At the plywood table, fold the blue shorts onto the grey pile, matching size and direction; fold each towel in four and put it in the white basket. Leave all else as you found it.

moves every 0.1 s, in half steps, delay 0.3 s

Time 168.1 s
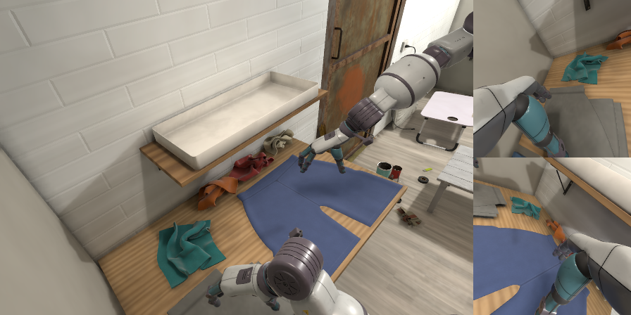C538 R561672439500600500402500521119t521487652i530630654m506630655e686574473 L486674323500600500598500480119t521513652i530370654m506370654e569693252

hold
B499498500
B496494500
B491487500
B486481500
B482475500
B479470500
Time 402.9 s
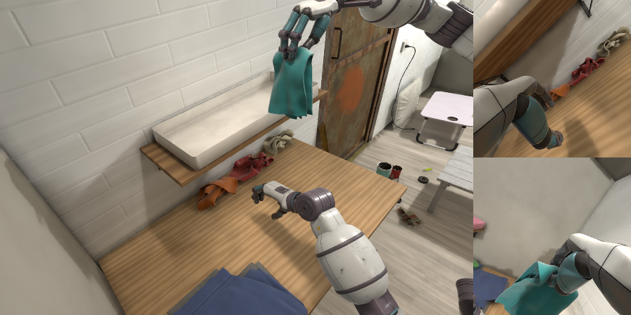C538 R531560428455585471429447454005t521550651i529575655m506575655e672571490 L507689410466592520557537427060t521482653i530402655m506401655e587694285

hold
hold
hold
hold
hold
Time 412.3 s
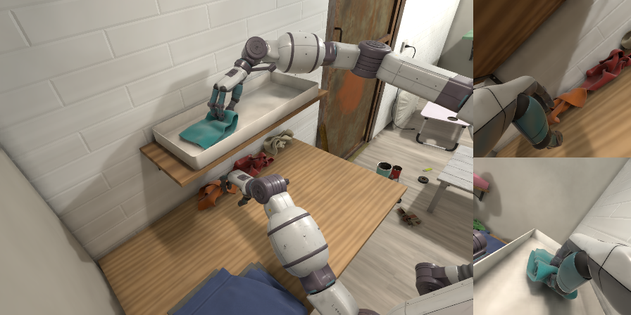C538 R475615456473593474432463436004t522549651i529574655m505574655e614596501 L476689428466592520558537427060t521482653i530402655m506401655e556695304

R500500500
Rm501487494
R502500502t501522491i498480492m501489495
R504502502t501517494i498483494m501491497
R504502502t501516494i498484494
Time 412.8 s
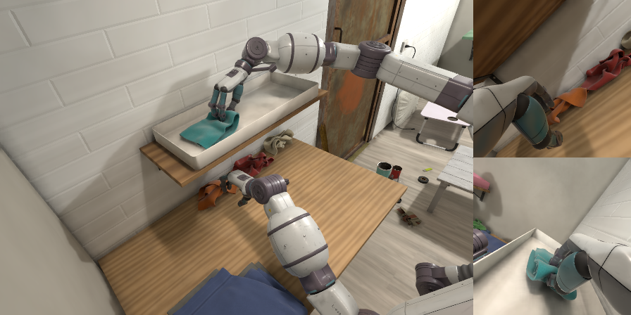C538 R475615456473593474432463436004t523549652i531574655m505573655e614596501 L476689428466592520558537427060t521482653i530402655m506401655e556695304

R506502505t500507498i499490497m501495498
R506502505t499496501i500498499m500501499
R506504505t499492501i500501499m500503499
R506502505i500500499m500501499
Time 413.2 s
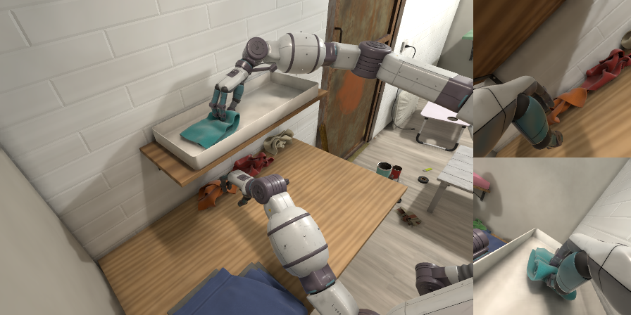C538 R476615457473593474432463436005t523548652i530574655m506573655e615597502 L476689428466592520558537427060t521482653i530402655m506401655e556695304

R507500509t499492500i500504499m500504499
R509500509502500498500t499496500i500502500m500502499
R509500509t499493500i500505500m500505500
R509500507502500498500t500498500i500503500m500503500
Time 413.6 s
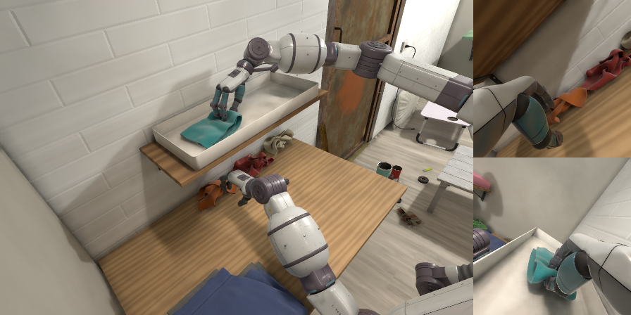C538 R477616457473593474432463436014t522541653i530575655m506576655e616597503 L476689428466592520558537427060t521482653i530402655m506401655e556695304

R509500509502500498500t500496500i500505500m500505500e504486502
R511500509502500496500t501499500i500503500m500503500e506488503
R515498514t501496500i500505500m500505500e513494507
R516500516502500498500t500498500i500503500m500502500
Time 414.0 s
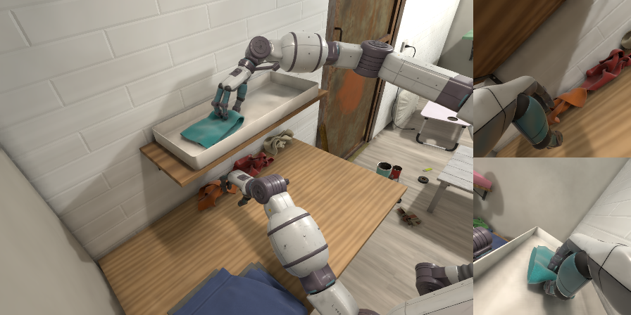C538 R479616459474593476432464436025t521534653i530580654m506580654e617597504 L476689428466592520558537427060t521482653i530402655m506401655e556695304

R518500518502500498500t500495500i500505500m500505500
R518500518t500498500i500502500m500502500
R518500518502500498500t500495500i500505500m500505500
R516500516t500498500i500502500m500502500
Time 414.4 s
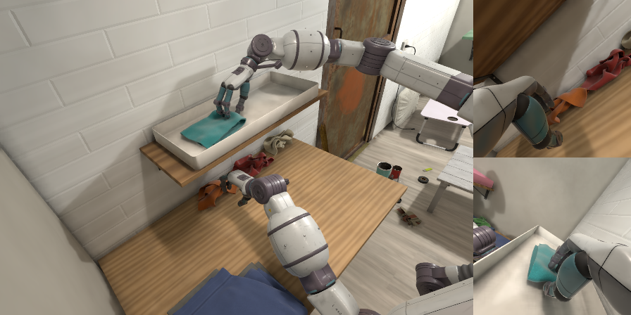C538 R482616462475594477431466435033t521531653i530585654m506585654e620595505 L476689428466592520558537427060t521482653i530402655m506401655e556694304

R518500516502500498500t500495500i500505500m500505500
R520488518t500497500i500502500m500501500
R522468516500502498500t500495500i500505500m500504500e523482508
R524452517500504498500t500498500i500502500m500501500e523470506
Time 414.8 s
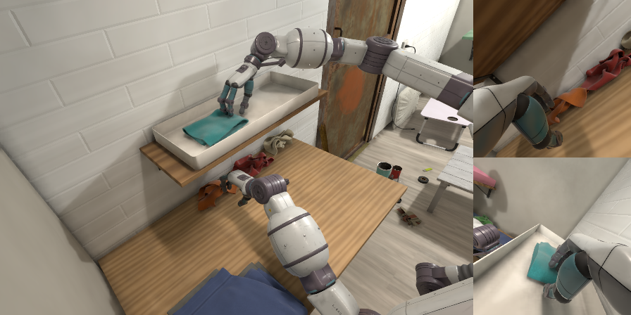C538 R485616466476595478431468435042t521527653i530589654m506590654e623595507 L476689428466592520558537427060t521482653i530402655m506401655e556694304

R527446515500506498500t500496500i500504500m500504500e527468507
R523448508i500502500
R514442497500504500500
R507440489500506500500
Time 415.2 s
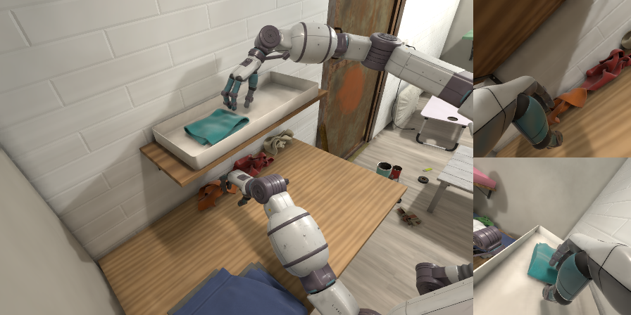C538 R490610469477595479430469436050t521523653i530594654m505593654e627592509 L476689428466592520558537427060t521482653i530402655m506401655e556694304

R508442485500506500500e507468495
R508440485500504500500e505462490
R510440485500504500500
R507454489500504500500
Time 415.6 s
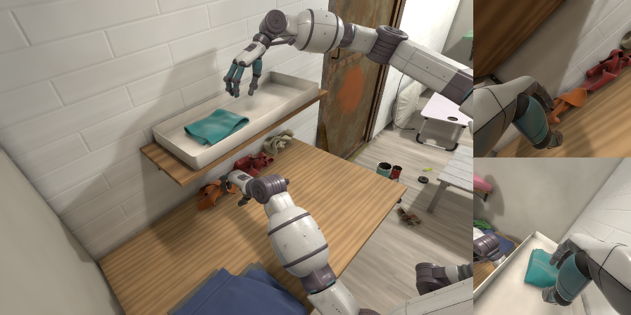C538 R494599469476595480427469439055t521521653i530595654m505596654e630586509 L476689428466592520558537427060t521482653i530402655m506401655e556694304

R503476494
hold
hold
hold
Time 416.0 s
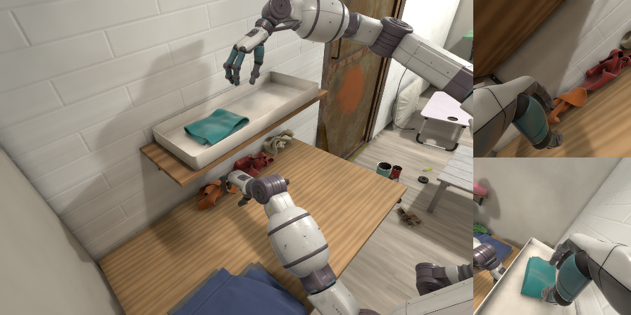C538 R495587466476595481425469441055t521521653i530595654m505596654e631580508 L476689428466592520558537427060t521482653i530402655m506401655e556694304

Re496508502
R500498498e488526503
Re483542504
Re479550504
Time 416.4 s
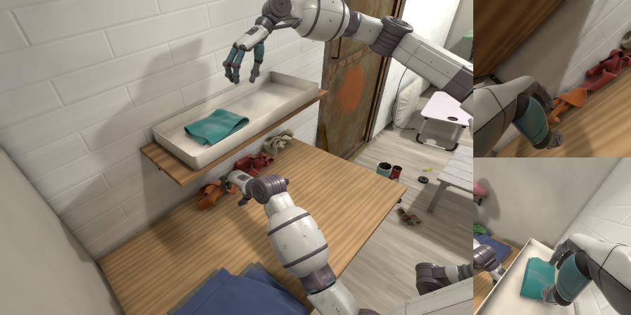C538 R495587466476595481425469441055t521521653i530595654m505596654e631580508 L476689428466592520558537427060t521482653i530402655m506401655e556694304

Re478550502
Re480550500
Re478548498
R500498500e473548493
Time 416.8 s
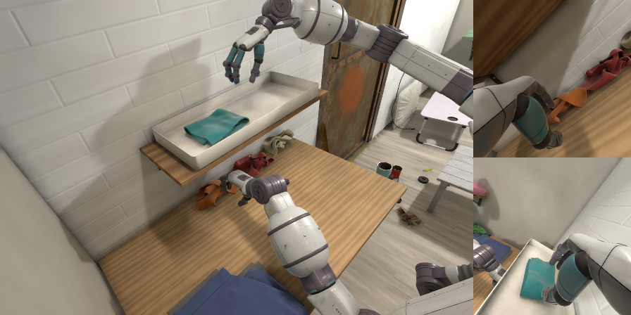C538 R495586466475595481425469441055t521521653i530595654m505596654e628587508 L476689428466592520558537427060t521482653i530402655m506401655e556694304

Re471550493
Re471550489 Le500502498
Re473540487
Re471546485
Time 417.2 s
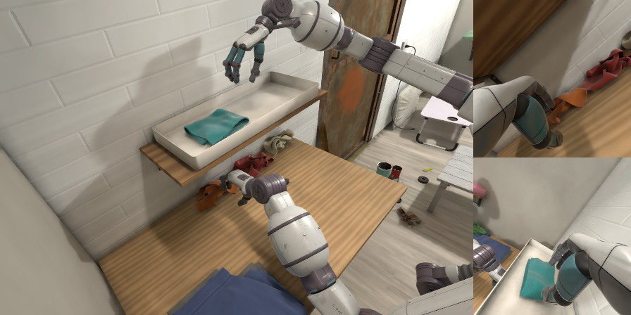C538 R495586466475595481425469441055t521521653i530596654m505596654e623597508 L476688428466592520558538427060t521482653i530402655m506401655e556694304

Re468548481
Re466544478
hold
R500500500
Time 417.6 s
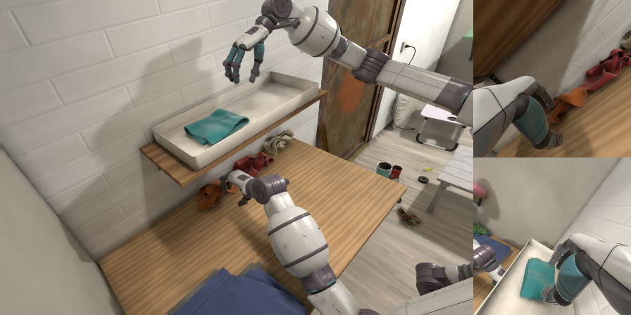C538 R495586466475595481425469441055t521521653i530596654m505596654e617607505 L476689428466592520558537427060t521482653i530402655m506401655e556694304

hold
hold
hold
R519500496498506502500 L497504514500504498500
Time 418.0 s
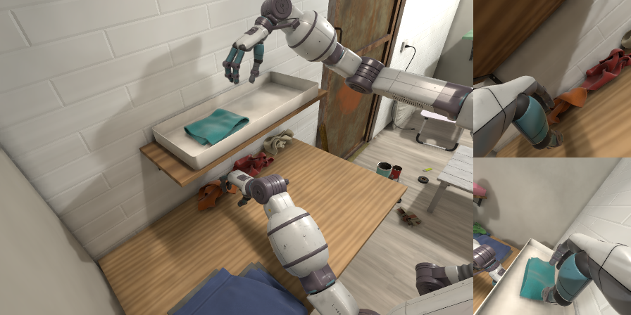C538 R495587466476595481425469441055t521521653i530596654m505596654e613612503 L476689428466592520558537427060t521482653i530402655m506401655e556694304

R539500490497514506500 L493508527500506496500t500499500i500501500m500501500
R553500489497516508500 L494508538500508496500t500497500i500502500
R555500492495516506500 L494504538502508496500t500499500i500501500m500502500
R551500489495516506500 L492506533503508494500t500498500i500502500
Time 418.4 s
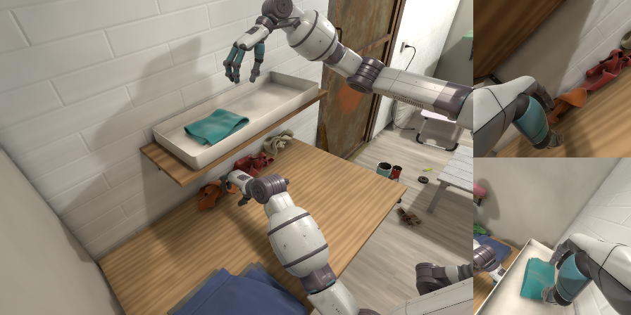C538 R496587466475595481425469442055t521521653i530596654m505596654e615613504 L476689429467592521557537427060t521482653i530402655m506401655e556694304

R548502487497514506500 L491510533503510494500t500501500i501500500m500501500
R548502487497514506500 L491508533500510496500t500499500i500501500
R551500489495516506500 L492508533500508496500m500501500
R551500489495516506500 L494508536502508496500
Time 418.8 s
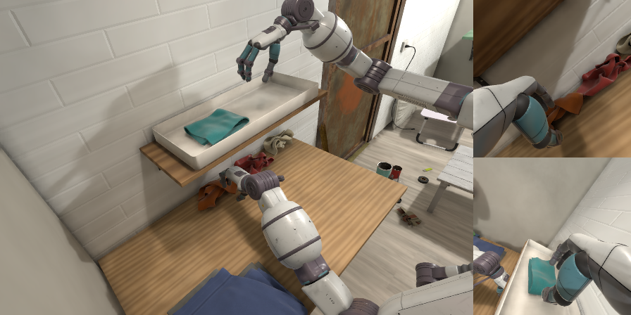C538 R507586464468593482420464453055t521521653i530596654m505596654e626618511 L475691437471593523554536424057t521481653i530403655m506403655e554692310

R551500489495514506500 L494508536502508496500t500499500i500501500
R547506489498514504500 L491510531501508494500
R545512489498512502500 L491512531499506494500t500499500i500501500m500501500
R545512489498512502500 L491514531496506496500t500497500i500502500
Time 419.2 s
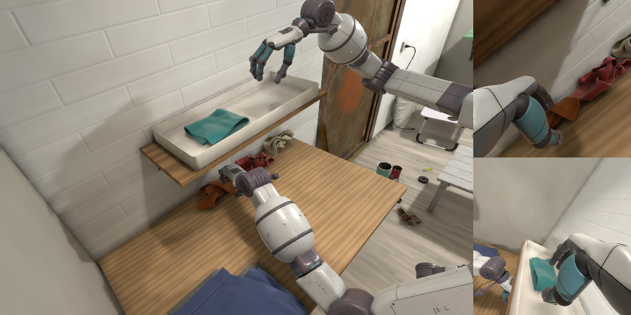C538 R517586462462591484416459463055t521521653i530596654m505596654e637621517 L473693444476594526550535421056t521480653i530404655m506404655e552689316

R545512491498512502500e548500517 L491514531496506496500t500499500i500501500m500501500
R547512489500512502500 L493514531496508496500t500498500i500502500m500501500
R547512489500510502500 L493512531496506496500t500501500i500501500
R545512489500510502500 L491514529496506496500t499500500
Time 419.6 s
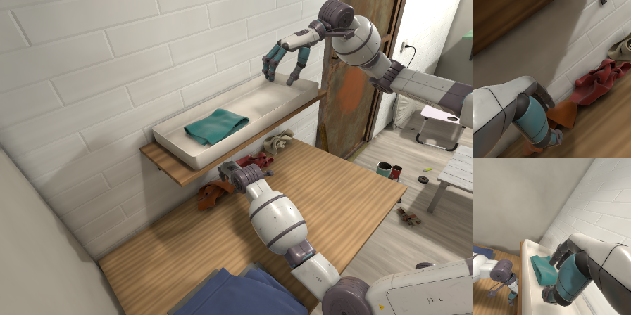C538 R527588459458590487414456472055t521521653i530596654m505596654e646623521 L472695450481595526547532418053t522479653i530405655m506405655e550686322

R545512491498512502500 L491514531496506496500t500499500m500501500
R545512489498512502500 L491514529496506496500t500499500
R543512490500512502500 L493512529496506496500
R527508493 L494506517
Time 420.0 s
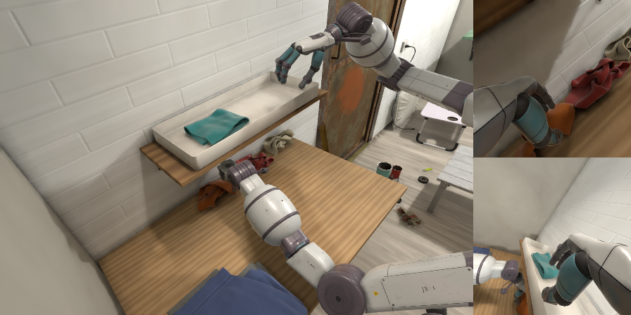C538 R536591457455589490413454480055t521521653i530596654m505596654e656623524 L470698457486596524544528415052t521478653i530407655m506406655e549682330

R510502497
L500502500500500500500
hold
hold
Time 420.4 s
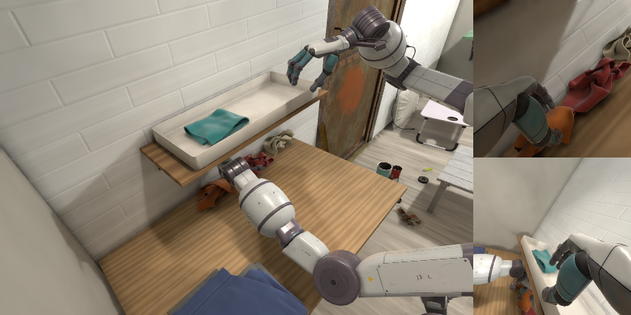C538 R545593456453588494413453487055t521520653i530596654m505596654e663624525 L469701462489597522541524412050t521477653i530407655m506406655e548677337

hold
hold
R500500502 L500498500
hold
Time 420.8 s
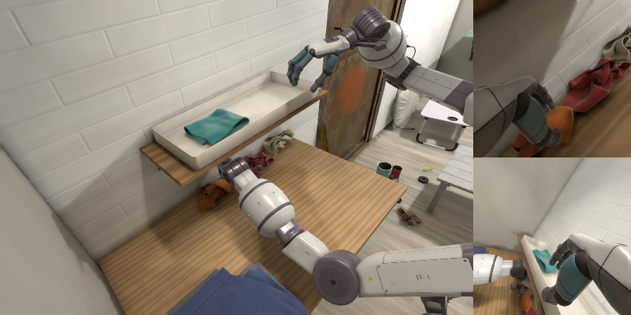C538 R544593455454588493413453487055t521521653i530596654m505596654e663624525 L469701462489597522541524412050t521477653i530407655m506407655e548678337

hold
hold
L500508504494498495500
L499516506491496493500
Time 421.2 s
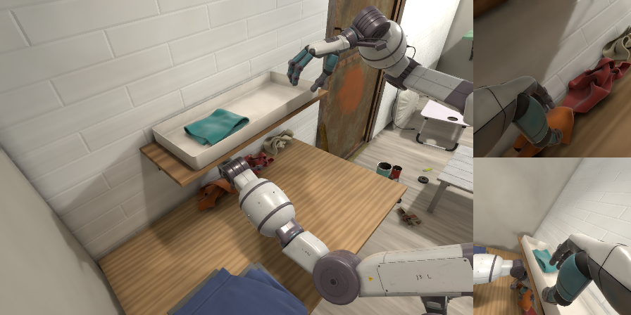C538 R545593456454588493413453487055t521521653i530596654m505596654e663624525 L469701462489597522541524412050t521477653i530407655m506407655e548678337

L499518508489494493500
L499520506486492495500
L501518506486492495500
L501516506486494495500
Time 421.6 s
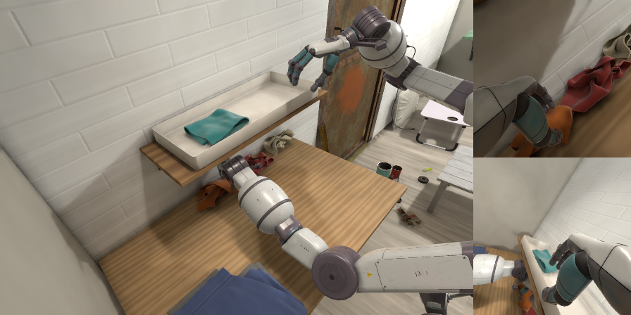C538 R545593456454588493413453487055t521521653i530596654m505596654e663624525 L469703463492598518544519412050t521477653i530407655m506407654e547676339

hold
L500504502
hold
R500498498
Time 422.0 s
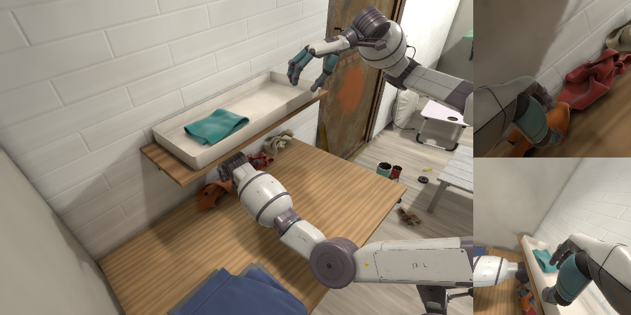C538 R545593456454588493413453487055t521521653i530596654m505596654e663624525 L469706464496600508549509413050t521477653i530407655m506407654e547673344

hold
L500504500
L500508500
L500512500
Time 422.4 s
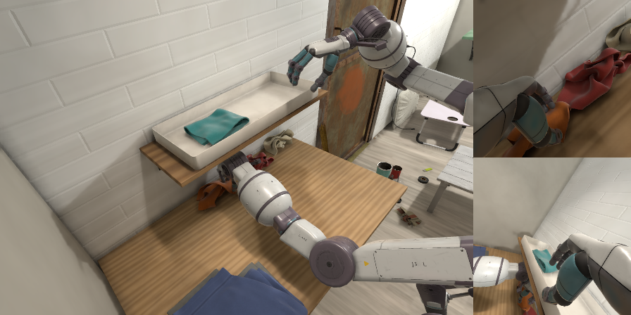C538 R545593456454588493413453487055t521521653i530596654m505596654e663624525 L469707464496600508549509413050t521477653i530407655m506407654e547672345

L500512502
L500512502
L500512500
L500512500
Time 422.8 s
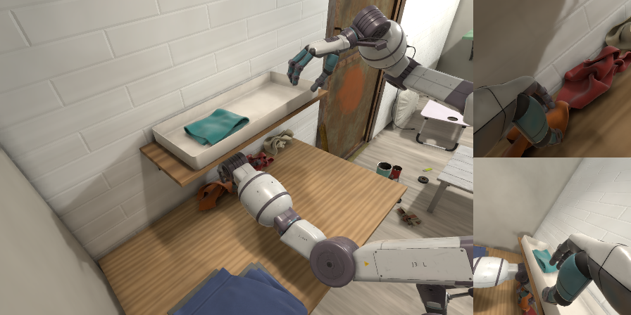C538 R545593456454588493413453487055t521521653i530596654m505596654e663623525 L469708464495600508549509413050t521477653i530407655m506407654e547673345

L500514500
Lm499500500
hold
hold
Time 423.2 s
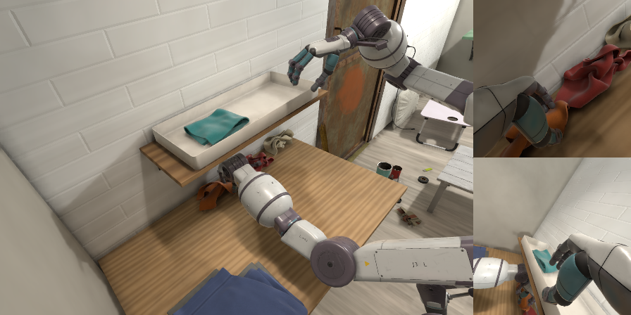C538 R545592455453588493413453487055t521521653i530596654m505596654e663623525 L469709464495600508549509413050t521477653i530407655m506407654e548673345

R498502502 L498512500500500498500
L498514500i501500500
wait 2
L500514500498500500500m501500500
L500514500496500498500
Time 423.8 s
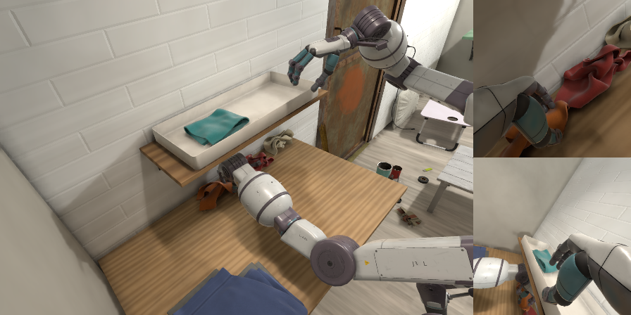C538 R545592455453588493413453487055t521521653i530596654m505596654e663624525 L469709464496600508549509413050t521478653i530407655m505407654e548673345

L498512502496500498500
L498512502t501492499i500505499m500502499
L498512502t502482497i499512498m500506499
L498514502t503470493i499519496m500510498
L498512502t503471492i499520496m500511498
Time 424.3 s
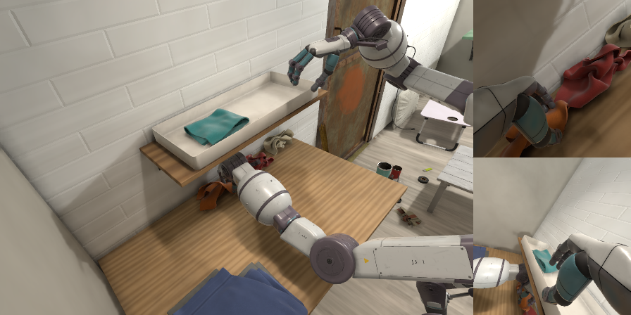C538 R545592456454588493413453487055t521521653i530596654m505596654e663624525 L469709464497600506549507413050t521477653i530407654m506407654e548672347

L498510500498500498500t502480494i500516496m500510498
L498510500t500490497m500508499
L498512500t500497500i500508499m500505500
Lt499498500
